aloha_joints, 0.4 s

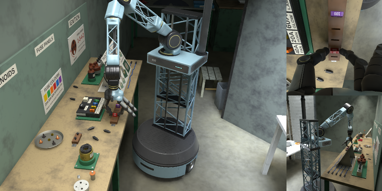R joints 30 48 37 112 -47 37 -81, 670 -18 48, 0 0 -100, -48 88 0, 30, tips 0 -27 176, 30 125 157, 0 26 178, -30 125 157. Torso joints 576. Camera 1707 895 1003, -71 -48 -52, -57 82 2
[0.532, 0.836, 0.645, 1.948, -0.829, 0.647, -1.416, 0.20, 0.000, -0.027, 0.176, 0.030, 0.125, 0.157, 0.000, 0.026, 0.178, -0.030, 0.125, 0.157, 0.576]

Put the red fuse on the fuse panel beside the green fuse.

[0.537, 0.827, 0.653, 1.949, -0.821, 0.654, -1.421, 0.06, 0.000, -0.012, 0.171, 0.030, 0.121, 0.160, 0.000, 0.005, 0.171, -0.030, 0.121, 0.160, 0.576]
